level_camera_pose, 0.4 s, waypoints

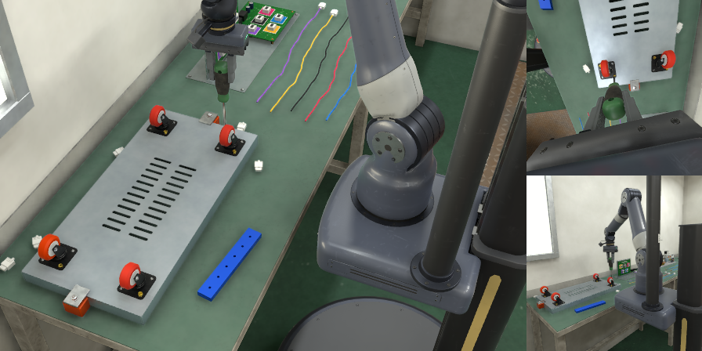R -89 865 1185, 0 100 0, -97 0 24, 31. Base. Camera 1049, 0 70 71, 100 0 0
R478716546500600500403500524031 B500500500

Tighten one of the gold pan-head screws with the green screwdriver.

R478716546500600500422500438021
